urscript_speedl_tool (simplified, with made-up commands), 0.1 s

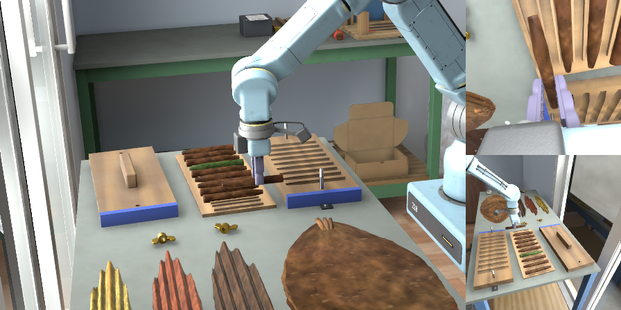R 24 564 1423, 1 100 0, -20 1 98, 15. Camera 627, -2 34 94, 100 5 0

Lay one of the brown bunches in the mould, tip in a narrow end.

speedl(in_tool([-0.213, 0.039, -0.013, 0.00, 0.02, 0.09]), a=5)
rq_move(217)
